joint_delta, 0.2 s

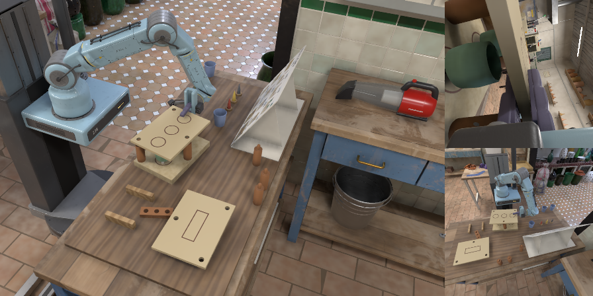R joints -22 60 10 101 -118 135 25, 512 59 130, 1 -100 0, 0 0 100, 10. Torso joints 514. Base. Camera 1038 -972 1049, -25 69 -68, 93 37 4

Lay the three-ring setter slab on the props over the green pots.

R504515506495476528491490 B500500500
